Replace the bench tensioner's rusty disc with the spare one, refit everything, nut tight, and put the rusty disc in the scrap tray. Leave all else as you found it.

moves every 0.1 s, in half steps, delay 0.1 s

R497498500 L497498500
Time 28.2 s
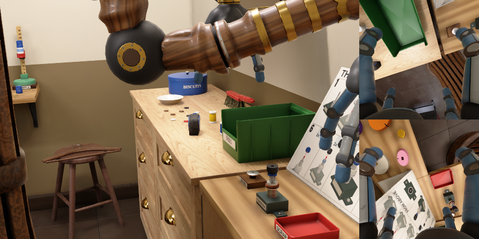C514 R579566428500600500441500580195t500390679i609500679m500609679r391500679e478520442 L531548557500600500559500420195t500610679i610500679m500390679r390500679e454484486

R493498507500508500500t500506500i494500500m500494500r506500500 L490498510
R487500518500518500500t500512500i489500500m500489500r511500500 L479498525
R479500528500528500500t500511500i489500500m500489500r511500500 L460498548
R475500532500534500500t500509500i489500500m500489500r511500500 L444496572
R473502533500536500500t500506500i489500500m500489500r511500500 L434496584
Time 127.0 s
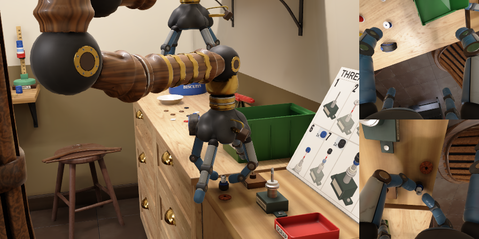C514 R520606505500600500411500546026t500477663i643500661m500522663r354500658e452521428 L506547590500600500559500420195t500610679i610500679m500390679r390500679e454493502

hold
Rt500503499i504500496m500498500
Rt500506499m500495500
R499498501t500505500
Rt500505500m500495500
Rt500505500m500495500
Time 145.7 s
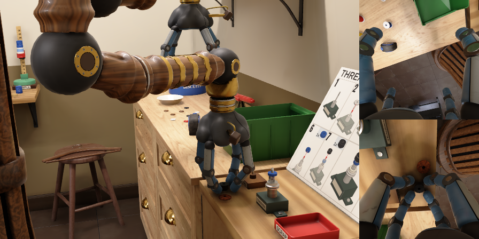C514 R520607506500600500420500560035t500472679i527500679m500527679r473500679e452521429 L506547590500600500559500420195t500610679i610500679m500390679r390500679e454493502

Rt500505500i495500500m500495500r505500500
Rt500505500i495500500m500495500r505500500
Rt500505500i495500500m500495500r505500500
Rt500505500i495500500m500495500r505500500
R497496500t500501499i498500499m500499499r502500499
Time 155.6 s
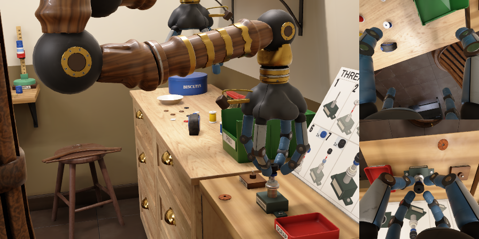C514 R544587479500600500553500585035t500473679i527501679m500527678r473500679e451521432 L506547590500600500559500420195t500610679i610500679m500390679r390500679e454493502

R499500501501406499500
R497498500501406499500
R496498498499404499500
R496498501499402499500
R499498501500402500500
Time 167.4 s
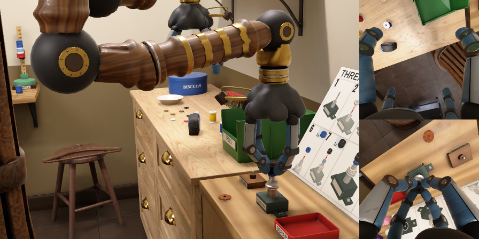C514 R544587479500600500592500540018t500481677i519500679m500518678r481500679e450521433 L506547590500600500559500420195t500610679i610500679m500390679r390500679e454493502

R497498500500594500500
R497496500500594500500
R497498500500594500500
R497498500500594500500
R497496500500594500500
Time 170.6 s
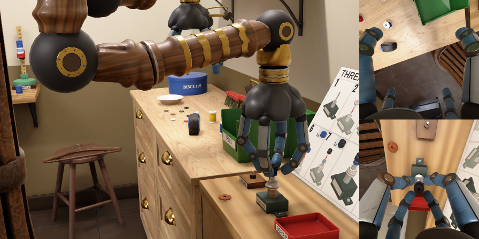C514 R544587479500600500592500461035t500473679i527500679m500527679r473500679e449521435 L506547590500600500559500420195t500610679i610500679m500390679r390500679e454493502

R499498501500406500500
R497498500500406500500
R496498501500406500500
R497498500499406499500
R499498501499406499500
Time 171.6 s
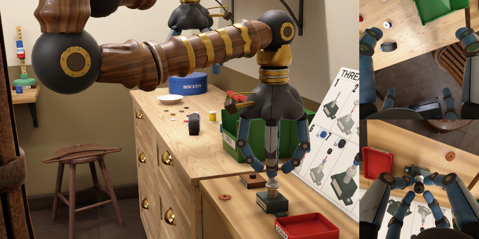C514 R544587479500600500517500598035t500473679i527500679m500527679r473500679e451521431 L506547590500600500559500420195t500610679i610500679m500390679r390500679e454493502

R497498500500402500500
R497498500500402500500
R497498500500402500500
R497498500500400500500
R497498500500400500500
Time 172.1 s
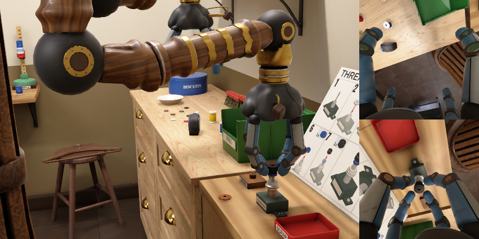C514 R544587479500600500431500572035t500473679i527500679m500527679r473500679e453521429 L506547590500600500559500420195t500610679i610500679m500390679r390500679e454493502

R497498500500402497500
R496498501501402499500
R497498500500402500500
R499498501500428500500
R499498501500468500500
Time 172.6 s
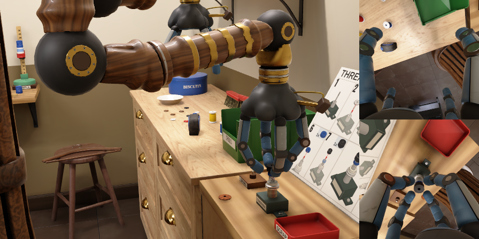C514 R544587479500600500401500487035t500473679i527500679m500527679r473500679e454521427 L506547590500600500559500420195t500610679i610500679m500390679r390500679e454493502

R497498500
hold
Rm500499500
Rt500505500i496500500m500494500r505500500
hold
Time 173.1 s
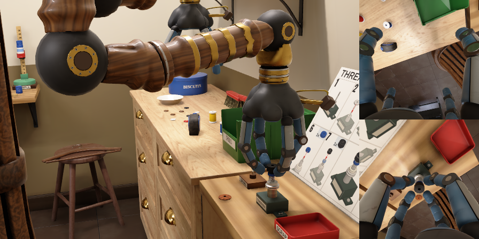C514 R544587479500600500404500473034t500473679i527500679m500527679r473500679e454521427 L506547590500600500559500420195t500610679i610500679m500390679r390500679e454493502

Rt500505500i496500500m500494499r505500500
R497500500499502499500t500505500i495500500m500494499r505500500
Rt500505500i495500500m500494500r505500500
R497498500500502500500t500500499i495500500m499500500r505500500
R497498500500528500500t500502499i499500499m500498499r501500499
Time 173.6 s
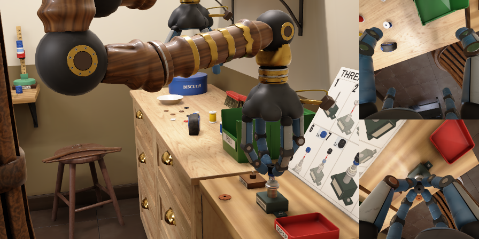C514 R544587479500600500404500474021t500480680i521500679m500520680r479500679e454521426 L506547590500600500559500420195t500610679i610500679m500390679r390500679e454493502

R497500500500568500500t500507496i492500495m500490494r508500495
R497498500501592499500t500513494i484501491m500482491r516500491
R497498500500598500500t500516492i480501489m500478488r521500488
R497498500500598500500i481500489m500479488
R497496500500598500500i482499490
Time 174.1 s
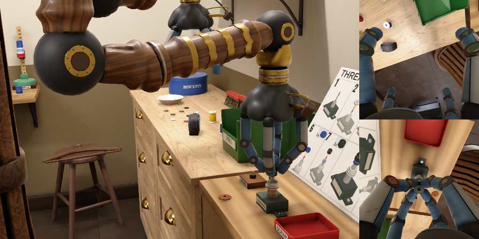C514 R544587479500600500410500543018t500481679i519501678m499519679r481500678e453521428 L506547590500600500559500420195t500610679i610500679m500390679r390500679e454493502

R497496500500598500500m502479488
R497498500500600500500
R497496500500600500500
R497496500500598500500
R497498500500598500500
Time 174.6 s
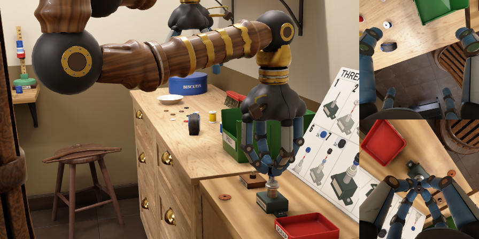C514 R544587479500600500482500598018t500481679i519500678m499519679r481500678e451521430 L506547590500600500559500420195t500610679i610500679m500390679r390500679e454493502

R497498500500598500500
R497496500500596500500
R497498500500594500500
R497498500500594500500
R497496500500594500500
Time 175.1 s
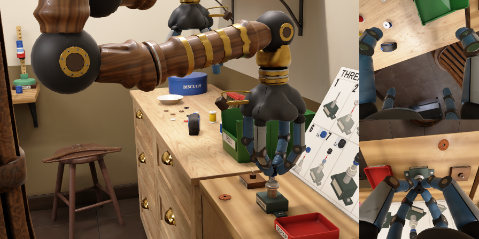C514 R544587479500600500573500568018t500481679i519500678m500519679r481500678e450521433 L506547590500600500559500420195t500610679i610500679m500390679r390500679e454493502

R497498500500594500500
R497498500500594500500
R497498500500594500500i482498490r519501489
R497498500500594500500
R497498500501594499500
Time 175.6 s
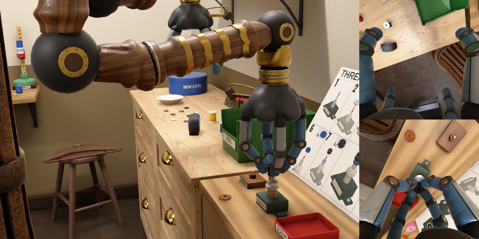C514 R544587479500600500600500494018t500481679i519500678m500519679r481500678e450521434 L506547590500600500559500420195t500610679i610500679m500390679r390500679e454493502

R497498500501594499500
R497498500500594500500
R497498500500594500500
R497498500500596500500
R497498500500596500500
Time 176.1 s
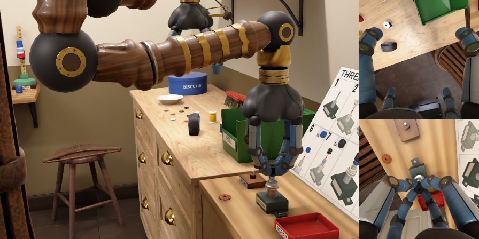C514 R544587479500600500558500418018t500481679i519500678m500519679r481500678e449521436 L506547590500600500559500420195t500610679i610500679m500390679r390500679e454493502

R497498500500594500500
R497498500500594500500
R497498500500594500500
R497498500499582499500
R497498500499546499500
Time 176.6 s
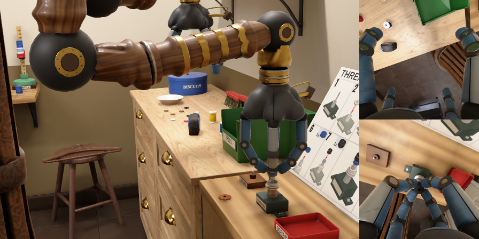C514 R544587479500600500466500406018t500481679i519500678m500519679r481500678e448521438 L506547590500600500559500420195t500610679i610500679m500390679r390500679e454493502

R497498500500514500500
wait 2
Rt500509495i488499494m501486492r512501493
Rt500502499i497500499m500497499r503500499
R497498500500498500500t500499500i501500500m500501500r499500500
Rt500499500i501500500m500501500r499500500
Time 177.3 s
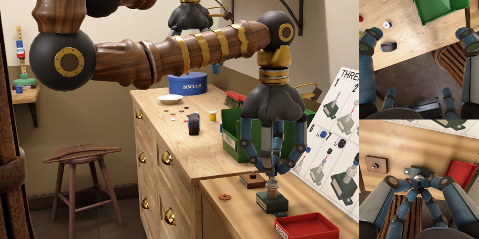C514 R544587479500600500460500408019t500481679i520500678m500519679r481500678e448521438 L506547590500600500559500420195t500610679i610500679m500390679r390500679e454493502

R497498500500498500500t500498499i502500499m500502499r498500499
R497498500500492500500t500498499i502500499m500502499r498500499
R497498500500460500500t500494500i507500500m500507500r494500500
R499498501499424499500
R499498501500408497500i504500501
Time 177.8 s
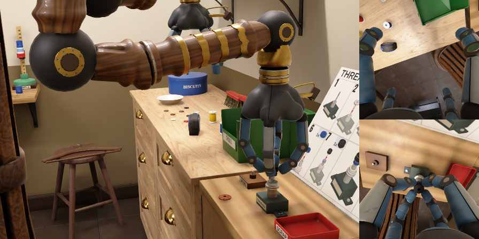C514 R544587479500600500474500404026t500477679i523500678m500523678r477500678e448521438 L506547590500600500559500420195t500610679i610500679m500390679r390500679e454493502

R497498500500406500500
R496498501500406500500
R497498500500406500500
R497498500500406500500
R499498501500406500500
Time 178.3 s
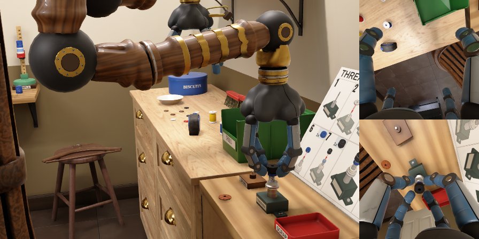C514 R544587479500600500558500419035t500473679i527500679m500528679r473500679e449521436 L506547590500600500559500420195t500610679i610500679m500390679r390500679e454493502

R499498501500406500500
R497498500500406500500
R497498500500406500500
R497498500500406500500
R497498500500406500500
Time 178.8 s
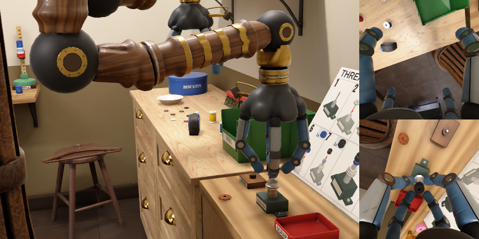C514 R544587479500600500600500495035t500473679i527500679m500528679r473500679e450521434 L506547590500600500559500420195t500610679i610500679m500390679r390500679e454493502

R497500500499406499500
R497500500499406499500
R496498501500406500500
R499498501500406500500
R499498501500406500500
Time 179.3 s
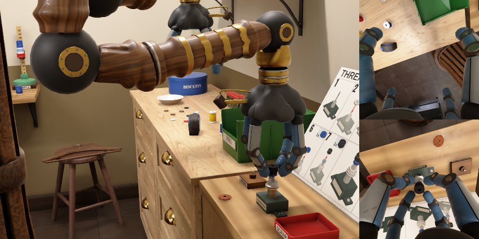C514 R544587479500600500566500575035t500473679i527500679m500528679r473500679e450521432 L506547590500600500559500420195t500610679i610500679m500390679r390500679e454493502

R497498500500404500500
R497498500499402499500
R497498500499402499500
R497498500500402500500
R496498501500402500500
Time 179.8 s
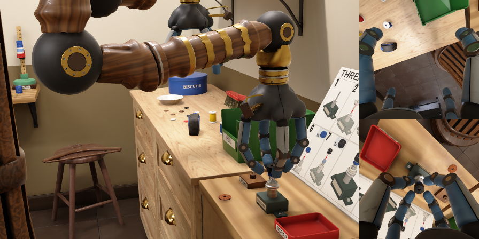C514 R544587479500600500480500598035t500473679i527500679m500528679r473500679e452521430 L506547590500600500559500420195t500610679i610500679m500390679r390500679e454493502

R497498500500402500500
R497498500500402500500
R499498501500402500500
R499498501501402499500
R497498500501402499500
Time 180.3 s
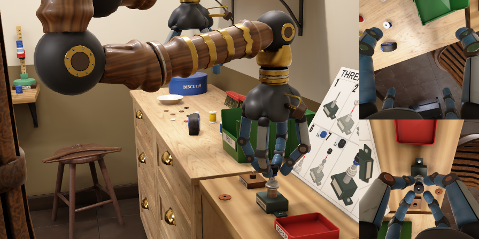C514 R544587479499600500409500542035t500473679i527500679m500528679r473500679e453521428 L506547590500600500559500420195t500610679i610500679m500390679r390500679e454493502

R497498500499402499500
R497498500499428499500
R497498500500468500500
R497498500
hold
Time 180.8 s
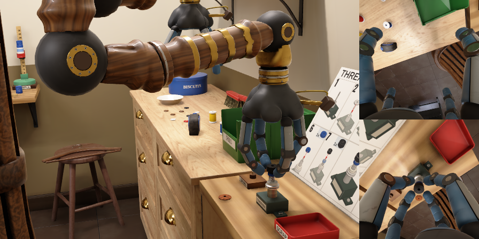C514 R544587479500600500404500473035t500473679i527500679m500528679r473500679e454521426 L506547590500600500559500420195t500610679i610500679m500390679r390500679e454493502

Rt500501500m500499500
Rt500506500i495500500m500495500r504500500
hold
Rt500506500i495500500m500494500r505500500
Rt500506500i495500500m500494500r505500500
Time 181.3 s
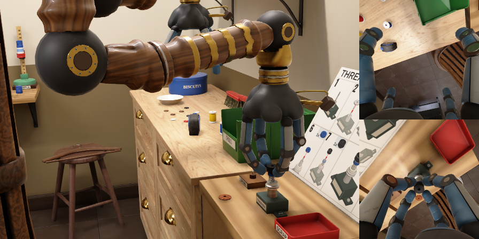C514 R544587479500600500404500473026t500478679i524500679m500524679r476500679e454521426 L506547590500600500559500420195t500610679i610500679m500390679r390500679e454493502

R497498500500502500500t500501500i495500500m500494500r505500500
Rt500500499i495500500m500494499r505500500
R497500500500526500500t500504498i497500499m500496498r502500499
R497500500500566500500t500511495i490500494m500490494r509500494
R499500501500590500500t500516493i483500490m500483490r517500490
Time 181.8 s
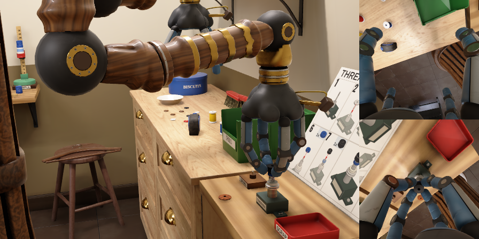C514 R544587479500600500401500488021t500479680i521500680m500520680r479500679e454521427 L506547590500600500559500420195t500610679i610500679m500390679r390500679e454493502

R499498501499594499500t500517491i479500487m501479487r521500488
R496496501499596499500r519500489
R496496501500596500500i481498489m501479488
R496496501500596500500m502479488r519501489
R497496500500596500500
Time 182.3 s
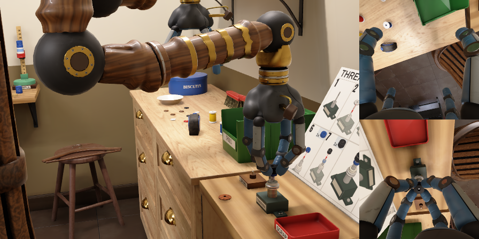C514 R544587479500600500430500571018t500481679i519501678m499519679r481499678e452521429 L506547590500600500559500420195t500610679i610500679m500390679r390500679e454493502

R497496500501594499500
R497496500500594500500
R497496500500596500500
R499496501500596500500
R497496500500596500500
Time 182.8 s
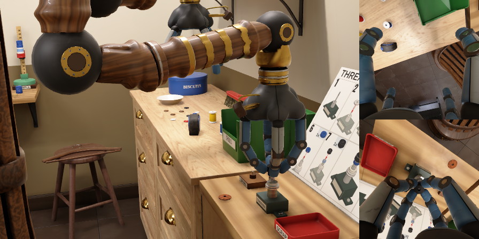C514 R544587479500600500513500599018t500482679i519501678m499519679r481500678e451521431 L506547590500600500559500420195t500610679i610500679m500390679r390500679e454493502

R497496500500596500500
R497496500501596499500
R497496500501596499500
R497496500500596500500
R497496500500594500500
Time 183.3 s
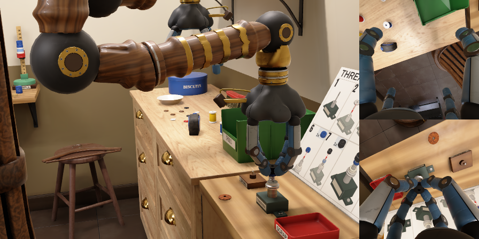C514 R544587479500600500586500550018t500482679i519501678m499519679r481500678e450521433 L506547590500600500559500420195t500610679i610500679m500390679r390500679e454493502

R497496500500594500500
R497496500500596500500
R497496500500596500500
R497496500501596499500
R497496500501596499500
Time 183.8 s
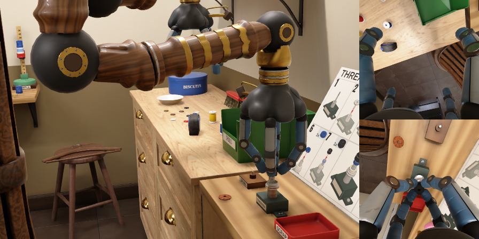C514 R544587479500600500593500463018t500481679i519500678m499519679r481500678e450521435 L506547590500600500559500420195t500610679i610500679m500390679r390500679e454493502

R497496500500596500500
R497496500500596500500
R497496500500578500500
R497496500500540500500
hold
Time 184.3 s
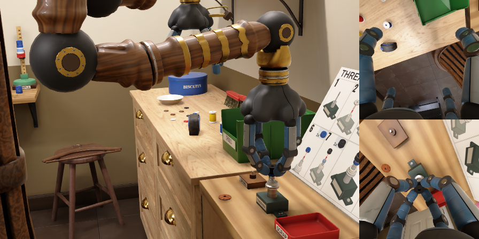C514 R544587479500600500538500408018t500481679i519498679m501519679r481501678e449521437 L506547590500600500559500420195t500610679i610500679m500390679r390500679e454493502

hold
Rm497479488r518497490
hold
hold
R497494500i480502488r518497489
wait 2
R497494500500536500500
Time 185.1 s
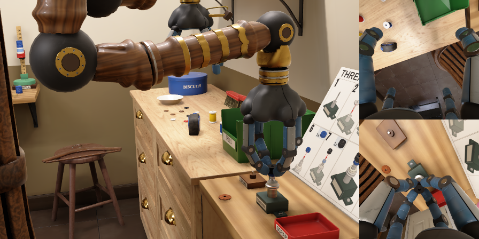C514 R544587479500600500537500407019t500481679i520499679m501519679r481501678e448521437 L506547590500600500559500420195t500610679i610500679m500390679r390500679e454493502

R499494501500570500500i480503488m497478487r518496489
R499494501499582499500
R499494499499582499500
R499494499500580500500
R497494500500576500500i481506489m494479487r519493489
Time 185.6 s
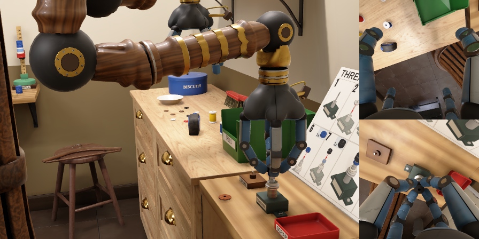C514 R544587479500600500482500402018t500481679i519497678m502519679r481502678e448521438 L506547590500600500559500420195t500610679i610500679m500390679r390500679e454493501

R497494500500572500500
R497494500500562500500i482508490m491480488r518492490
R497494500500538500500
hold
Ri482509490m490480488r518490490
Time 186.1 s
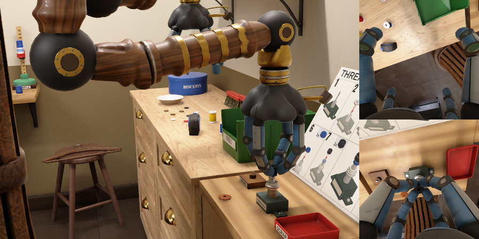C514 R544587479500600500431500428017t500482679i518497678m504518678r481502678e448521439 L506547590500600500559500420195t500610679i610500679m500390679r390500679e454493501

hold
Rt500511494i486507492m492484491r514492492
Rt500504498i495502497m498495497r505498497
R497496500t500499500i501500500m501500500r500501500
Rt500499500i501500500m500501500r499501500
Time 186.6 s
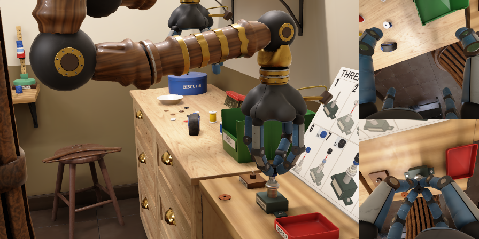C514 R544587479500600500431500428018t500481679i518497678m503519679r481502678e448521439 L506547590500600500559500420195t500610679i610500679m500390679r390500679e454493501

Rt500498500i502500500m500502500r498500500
Rt500498499i502500499m499502499r498499499
R497496500499498499500t500494499i506501499m499506499r494499499
R497488500499492499500t500493499i507502500m498507500r493498500
R496478501500484500500t500495500i506503501m498506501
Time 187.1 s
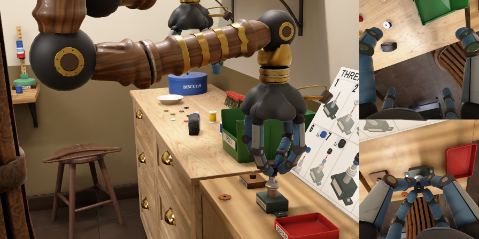C514 R544587479500600500431500428025t500477679i522497677m503522678r478502678e448521439 L506547590500600500559500420195t500610679i610500679m500390679r390500679e454493502

R497468500500476500500m498503501r497498501
R497464500500472500500m498501500
R497470500500476500500
R499478501500482500500
R499488501500490500500
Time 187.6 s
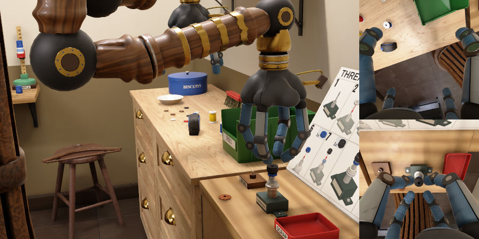C514 R544579479500600500447500415036t500472679i527499678m500527679r472500678e448521439 L506547590500600500559500420195t500610679i610500679m500390679r390500679e454493502

hold
R496498501
hold
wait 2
R497500500
hold
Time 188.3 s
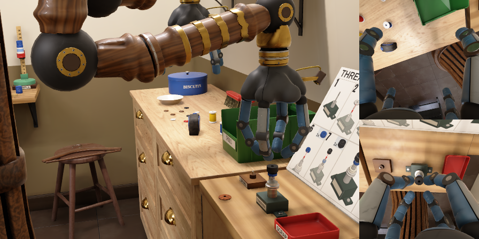C514 R544578479500600500451500413036t500472679i527499678m500527678r472500678e448521439 L506547590500600500559500420195t500610679i610500679m500390679r390500679e454493502

R497500500
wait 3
Rt500496502i506501503m500505502r494500503
Rt500477507i535501509m500524507r475500507
Rt500452507i579500502m500553507r430500504
Rt500433501i600500483m500567501r406500488
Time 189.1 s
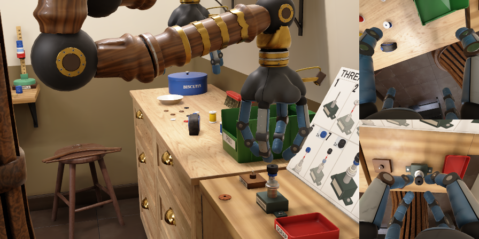C514 R544578479500600500451500413049t500465682i536500682m500534681r465500682e448521439 L506547590500600500559500420195t500610679i610500679m500390679r390500679e454493502

Rt500444494m500560494r419500480
Rt500465492i540500480r452500479
Rt500485495i516500489
Rt500494498i513500489r485500488
Ri510500492m500502499r489500491
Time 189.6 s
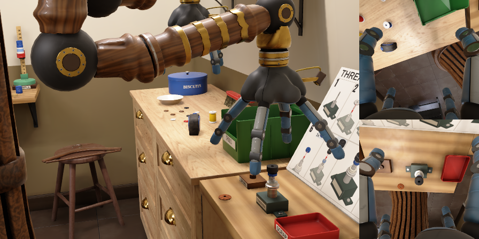C514 R544578479500600500451500413195t500392680i636500665m500608680r365500666e448521439 L506547590500600500559500420195t500610679i610500679m500390679r390500679e454493502

R497498500500496500500t500505500m500499499
R497498500500464500500t500514500m500493500r496500497
R497498500500426500500m500489500
R497498500500408500500t500509499m500489499
R496498501500406500500t500505499m500490499
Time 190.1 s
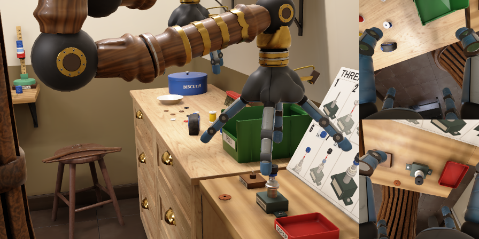C514 R544578479500600500477500403181t500402679i646500657m500603680r354500657e449521438 L506547590500600500559500420195t500610679i610500679m500390679r390500679e454493502

R497498500500406500500t500505500m500489500
R497498500500406500500t500505500m500488500
R497498500500406500500t500506500m500488500
R499498501500406500500t500507500m500488500
R491500505500422500500t500508500m500488500
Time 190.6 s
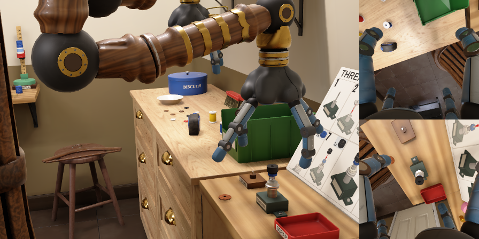C514 R544578479500600500563500422155t500410679i646500657m500585679r354500657e449521436 L506547590500600500559500420195t500610679i610500679m500390679r390500679e454493502

R478500512500452500500t500508500m500488500
R463502519500470500500t500508500m500488500
R454502524500472500500t500508500m500488500
R451502527500468500500t500508500m500488500
R450504528500466500500t500508500m500488500
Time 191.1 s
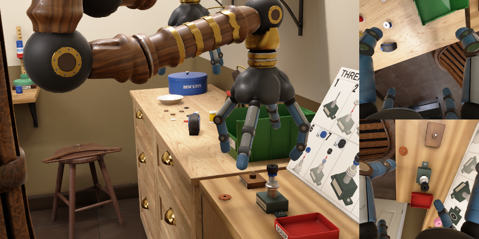C514 R537579483500600500592500462125t500423679i646500657m500567679r354500657e446521434 L506547590500600500559500420195t500610679i610500679m500390679r390500679e454493502

R448506529500466500500t500509500m500488500
R450506528500466500500t500512500m500488500
R452514525500468500500t500512500m500488498
R457528524501472499500t500512500m500488493
R465544519501478499500t500512500m500489490
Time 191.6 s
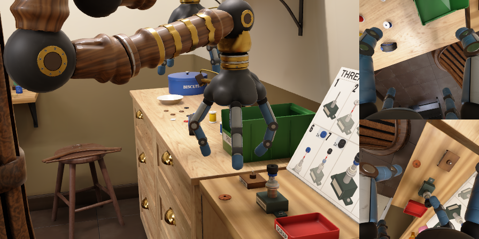C514 R524581491500600500600500493091t500439679i646500657m500550679r354500657e441520429 L506547590500600500559500420195t500610679i610500679m500390679r390500679e454493502

R478552512500486500500t500512500m500489487
R490558507t500512495m500488490
R496560501t500512490m500495494
R497554500t500511488m500496498
R497544500t500512489m500497500
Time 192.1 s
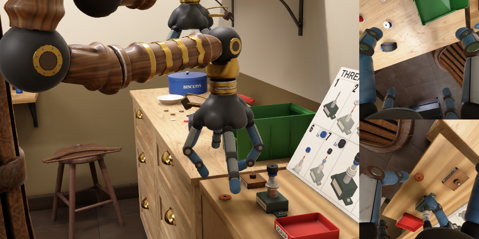C514 R520596493500600499600500505054t500458674i646500657m500532663r354500657e439519428 L506547590500600500559500420195t500610679i610500679m500390679r390500679e454493502

R497534500t500509496m500497499
R497528500t500503501i496500504m500491495r505500504
R497524500t500496502i501500500m500499500r501500500
R497520500t500499497r499500499
R499512501t500502496i501500499r497500498
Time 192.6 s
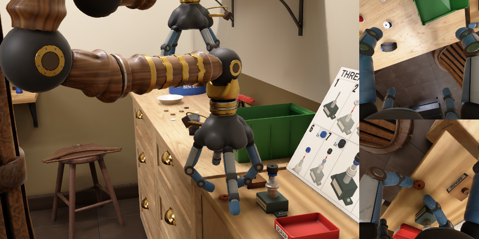C514 R519606493500600500600500505038t500468667i645500659m500526660r357500660e440519428 L506547590500600500559500420195t500610679i610500679m500390679r390500679e454493502

R499504501t500504497
hold
Rt500502500i502500498
hold
R499502499
R499508499
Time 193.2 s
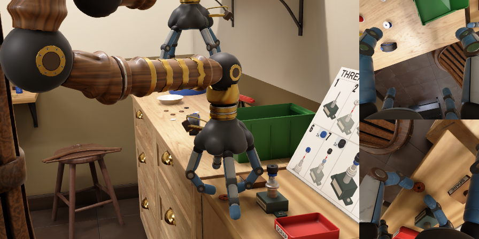C514 R519608494500600500600500505038t500471663i644500659m500529663r354500657e440519428 L506547590500600500559500420195t500610679i610500679m500390679r390500679e454493502

R499512499
R497512500
R497508500
hold
hold
